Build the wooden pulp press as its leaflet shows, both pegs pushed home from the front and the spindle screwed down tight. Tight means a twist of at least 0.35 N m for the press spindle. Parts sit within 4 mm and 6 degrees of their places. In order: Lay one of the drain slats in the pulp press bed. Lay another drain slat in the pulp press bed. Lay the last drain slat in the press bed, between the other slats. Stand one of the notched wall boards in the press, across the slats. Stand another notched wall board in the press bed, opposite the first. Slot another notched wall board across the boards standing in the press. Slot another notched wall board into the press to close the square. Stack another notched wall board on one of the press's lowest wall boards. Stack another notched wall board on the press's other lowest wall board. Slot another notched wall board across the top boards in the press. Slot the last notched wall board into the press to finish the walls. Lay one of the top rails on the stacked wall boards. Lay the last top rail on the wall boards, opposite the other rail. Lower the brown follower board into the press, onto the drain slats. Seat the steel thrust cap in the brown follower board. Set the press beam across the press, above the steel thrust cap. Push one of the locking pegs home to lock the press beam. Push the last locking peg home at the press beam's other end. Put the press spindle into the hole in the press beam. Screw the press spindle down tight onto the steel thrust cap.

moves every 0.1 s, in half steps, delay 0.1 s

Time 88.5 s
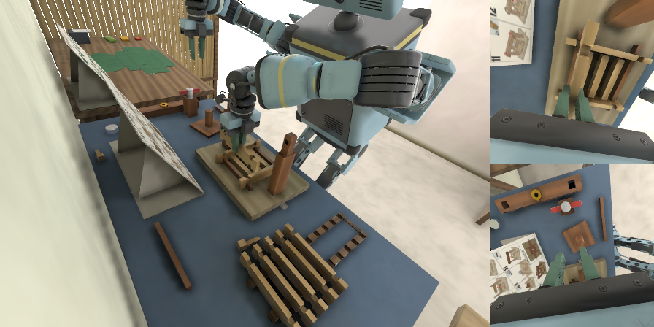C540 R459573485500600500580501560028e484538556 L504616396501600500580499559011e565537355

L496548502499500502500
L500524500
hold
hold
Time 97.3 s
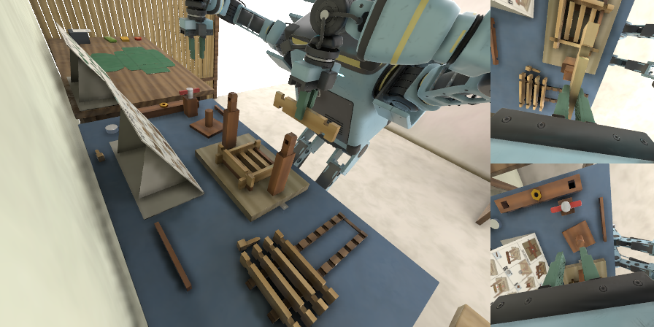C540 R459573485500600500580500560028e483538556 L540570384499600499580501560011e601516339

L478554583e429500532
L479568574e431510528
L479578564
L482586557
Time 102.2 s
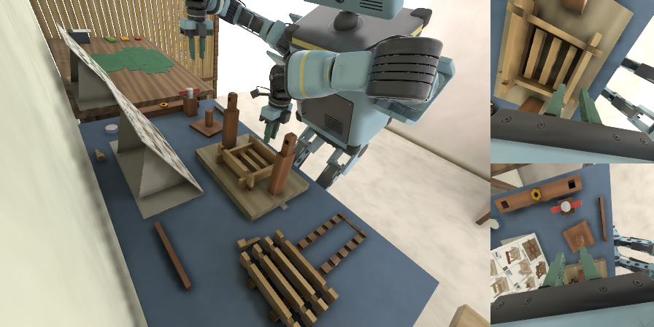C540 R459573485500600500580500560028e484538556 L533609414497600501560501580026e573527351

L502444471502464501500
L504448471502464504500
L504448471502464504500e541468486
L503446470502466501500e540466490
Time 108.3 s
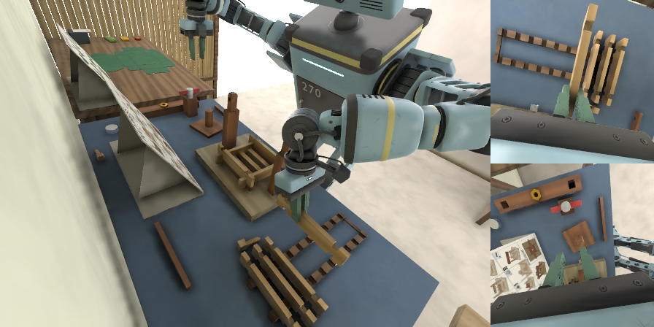C540 R459573485500600500580500560028e484538556 L542604335518595475420499440011e606533331

L485412554e487454518
L483414560e482454521
L480422567500502500500
L478432569500504500500
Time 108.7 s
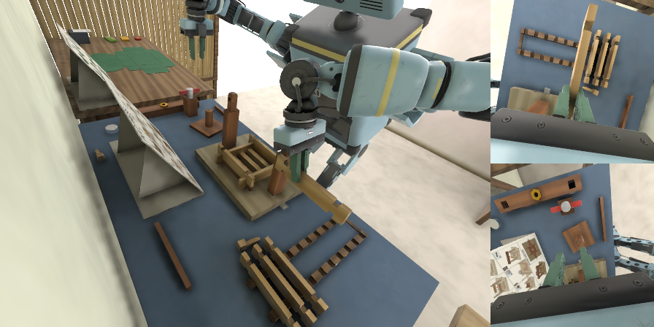C540 R459573485500600500580501560028e484538556 L539586348518595475420499440011e601523336

L481452558500516500500
L484468545501528498500
L487478538501534498500
L486480539500536500500
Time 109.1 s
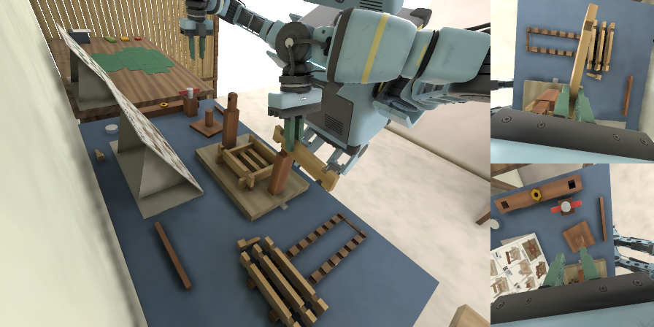C540 R459573485500600500580500560028e484538556 L535577359514595472410500456011e596519339

L484482541502534501500
L484484541500534500500e486484515
L484486541500536500500e485484516
L483488542500536500500
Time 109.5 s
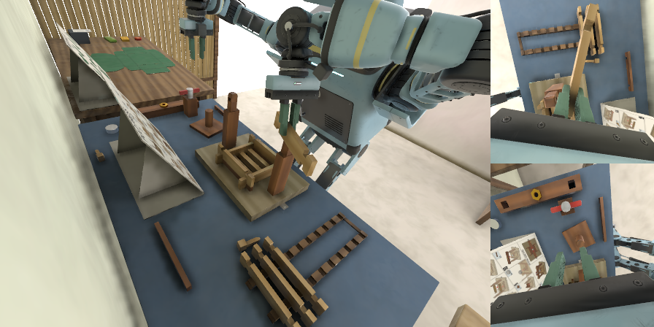C540 R459573485500600500580500560028e484538556 L532574369505595469402500482011e593516342

L485490544500534500500
L485490544500534500500
L484492545500536500500
L484494545500536500500
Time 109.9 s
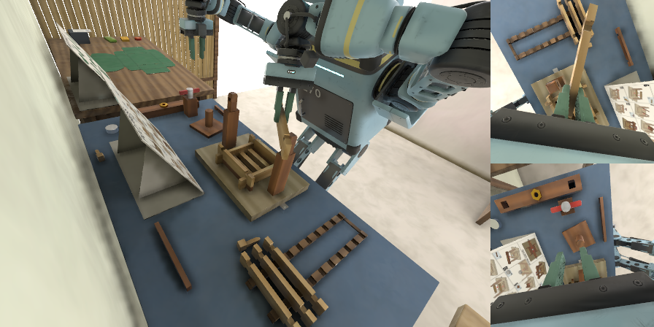C540 R459573485500600500580501560028e484538556 L528572379497595469400500509011e589515345

L484496545500534500500
L484498545502534501500
L484500545502536501500
L484500545500536500500e481496516
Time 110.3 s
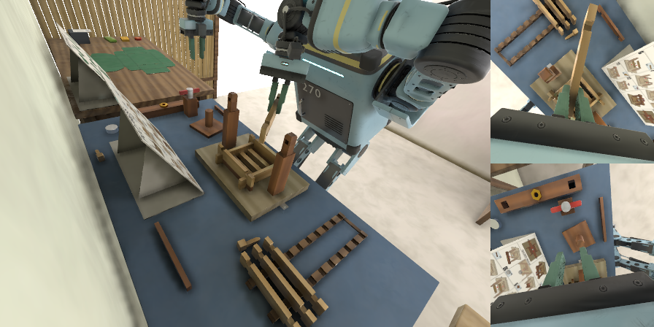C540 R459573485500600500580501560028e484538556 L525571389488595471407499536011e584515348

L485502546500534500500e480496517
L485504546500534500500e479502514
L484508545500534500500e479502514
L485510544500534500500e479504514
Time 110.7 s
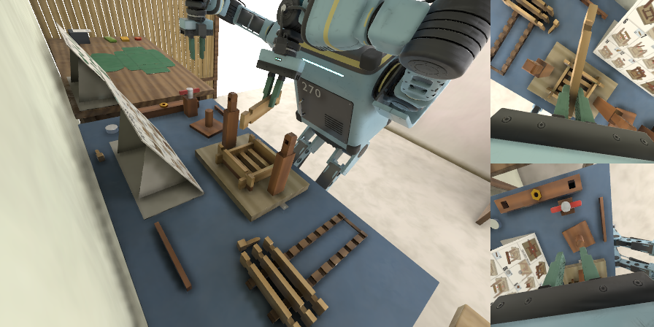C540 R459573485500600500580500560028e484538556 L521572399482595475419500559011e580515352

L485512544500536500500
L485518546500534500500
L483530552500526500500
L481544558499518502500
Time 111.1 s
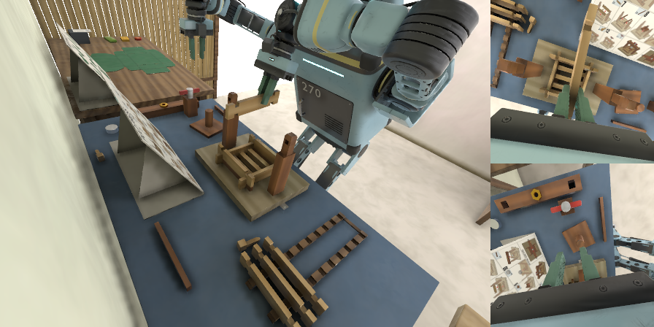C540 R459573485500600500580501560028e484538556 L518577410476595480436500577011e573517356

L482564561502510501500
L484580555
L488592543e455540534
L492598531e461544528
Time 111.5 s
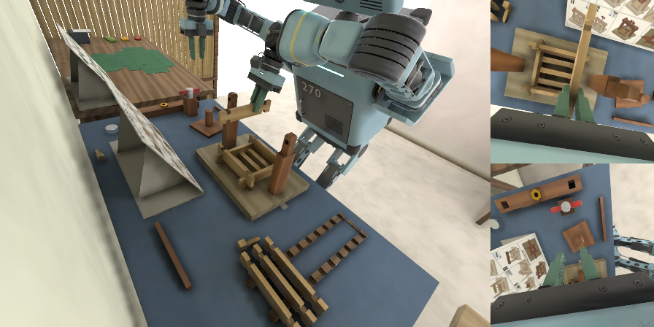C540 R459573485500600500580501560028e484538556 L514594422475595481440500580011e562525364

L496596519e466548525
L497590510
L499568504
L500546503
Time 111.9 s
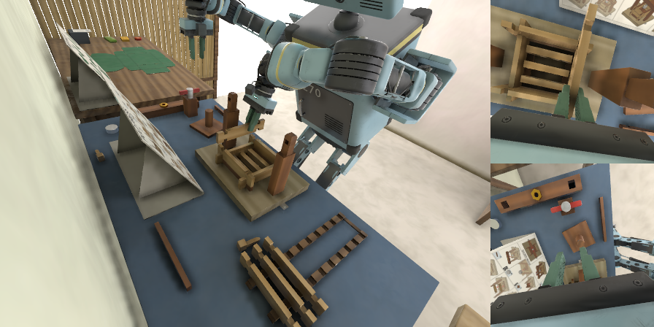C540 R459573485500600500580501560028e484538556 L514614424475595482440500580011e557536367

L500522500
hold
hold
hold
L500504500498500499500
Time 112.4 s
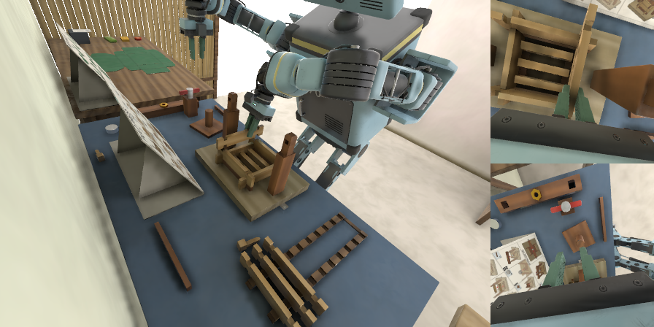C540 R459573485500600500580501560028e484538556 L514616424475595482440500580011e556537367

L500508500
L499510502
L499510502
L500512500
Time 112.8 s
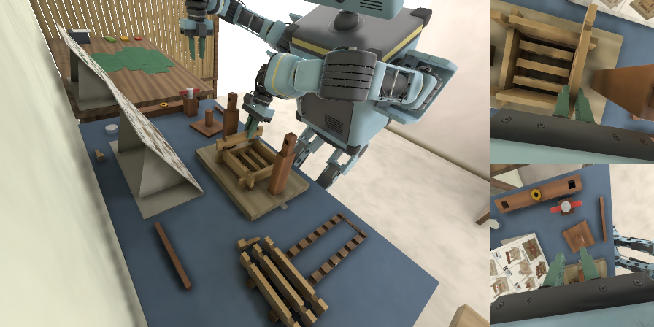C540 R459573485500600500580501560028e484538556 L513618425475595481440500580011e555539368

L501512498
L500510500
L500510500
L500510500
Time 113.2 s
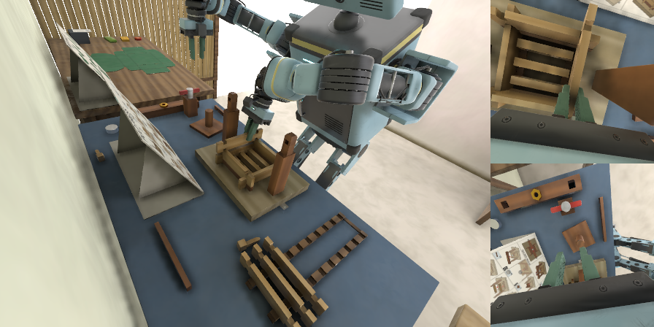C540 R459573485500600500580501560028e484538556 L514621424476595481440501580011e555540368

L500510500
L500512500
L500512500e498502503
L500510500e499500502
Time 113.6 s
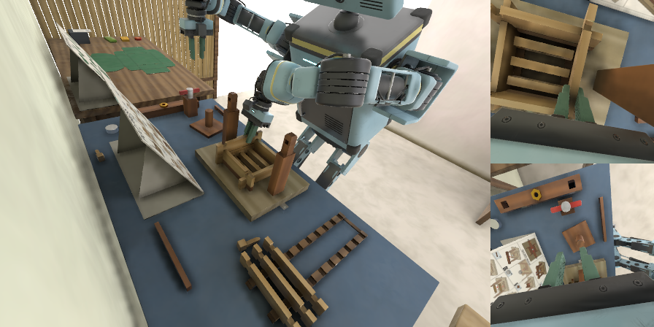C540 R459573485500600500580501560028e484538556 L513623424475595481440500580011e555541369

L502506501501500498500
L500500500
hold
hold
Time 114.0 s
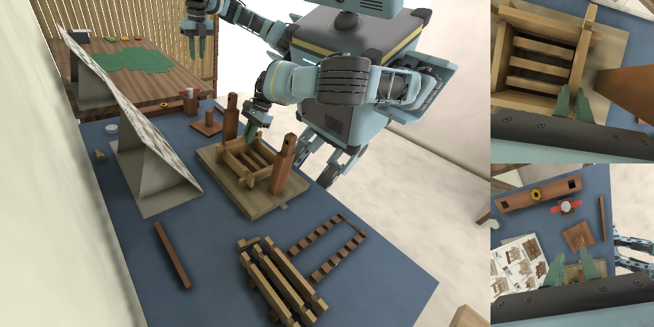C540 R459573485500600500580501560028e484538556 L513623424475595481440500580011e555541369

L500500500500500500500
hold
hold
L502500501501500498515
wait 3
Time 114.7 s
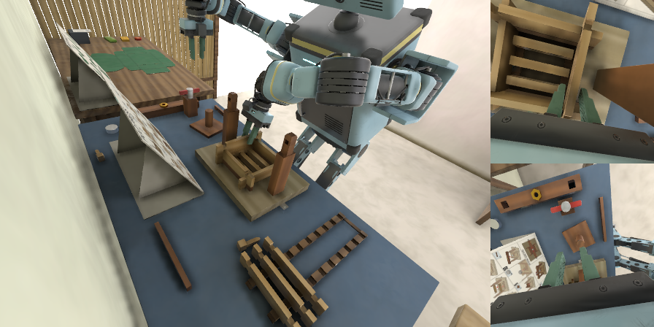C540 R459573485500600500580501560028e484538556 L514623425476595481440500580026e555541369

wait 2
L500466497
L501430496
L503410490
L505404484500498500500e528442483
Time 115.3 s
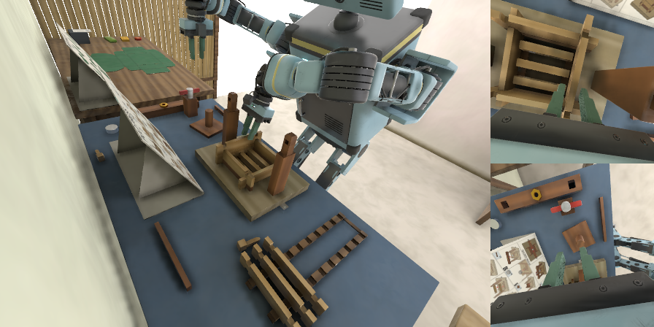C540 R459573485500600500580501560028e484538556 L514613424476595482440500580026e558535366

L506406472500488500500e530444483
L510412460498476499500e533452480
L511422448498468499500e537454478
L513434440500466500500
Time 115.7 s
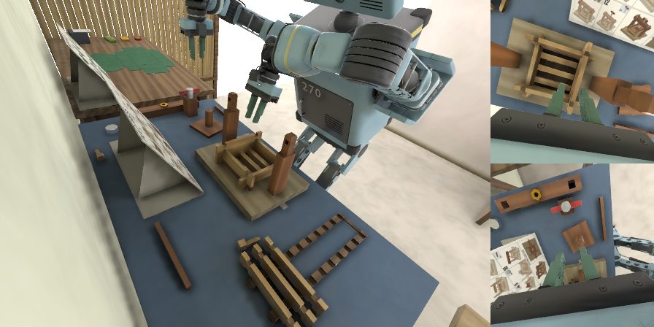C540 R459573485500600499580501560028e484538556 L515593417478595478430501572026e565523361

L516446429500466500500
L519454422500464500500
L520466417500464500500
L520478413498466499500
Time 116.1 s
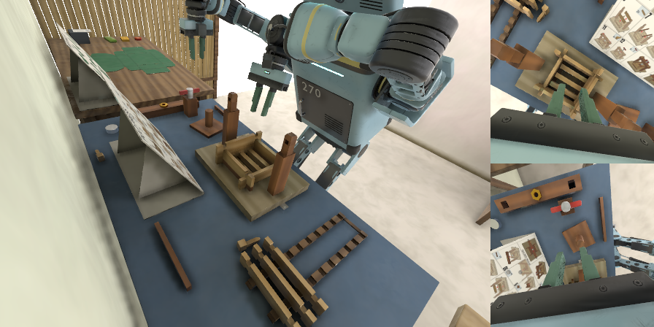C540 R459573485500600499580501560028e484538556 L519581401484595474414500550026e576519353

L520486410498466499500e549492464
L520492410500464500500
L520496410500464500500
L521500408498464499500
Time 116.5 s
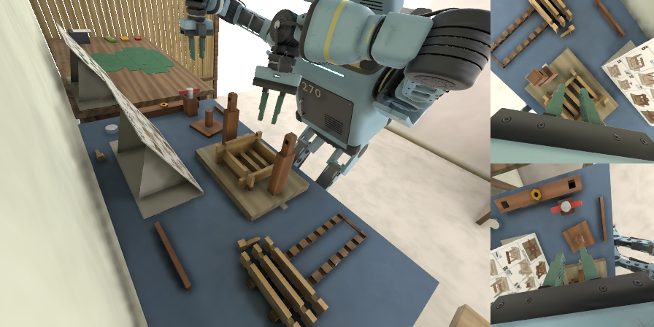C540 R459573485500600499580501560028e484538556 L523578381492595471403500525026e587519344

L522502411498466499500
L522502411500466500500e540506477
L522502411500464500500
L522502411498464499500
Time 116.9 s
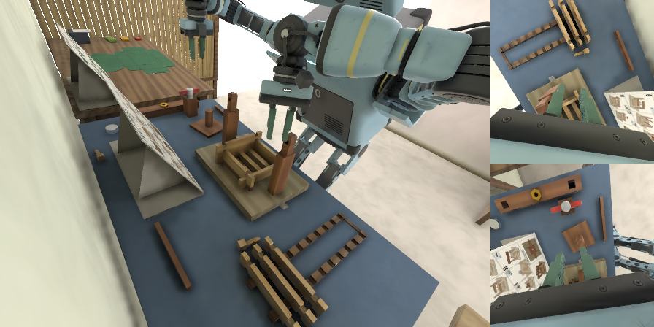C540 R459573485500600500580501560028e484538556 L528578361501595470400500498026e596521338

L522510411498466499500
L520516413499466502500
L520526417498466499500e521518486
L520536420498464499500e517518488
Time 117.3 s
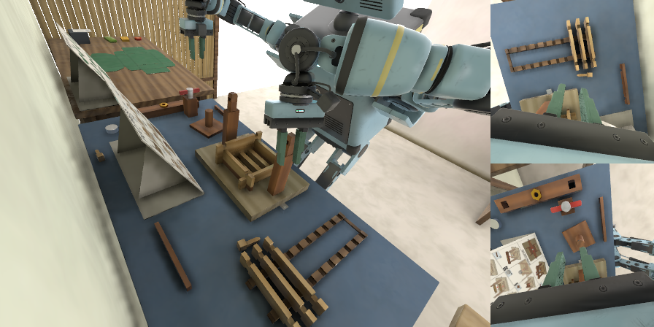C540 R459573485500600499580501560028e484538556 L532581341509595471404500472026e602525334

L517546428500464500500e511522488
L516558435500466500500
L515570444498470499500
L510580453497476500500
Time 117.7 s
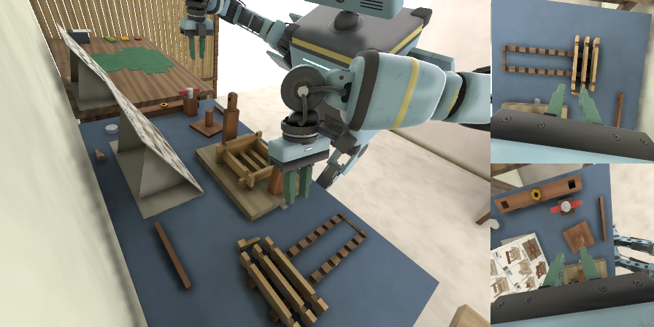C540 R459573485500600500580501560028e484538556 L536592325517595474415501447026e603532332

L506590465499488502500
L506598475500496500500e496544492
L505602484e488544496
L502602491e486542499
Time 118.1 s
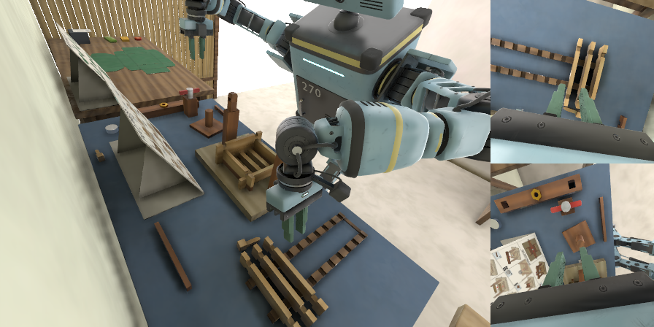C540 R459573485500600500580501560028e484538556 L538613318519595475420500440026e602542330

L500600497
L500590500
L503574502
L499546502
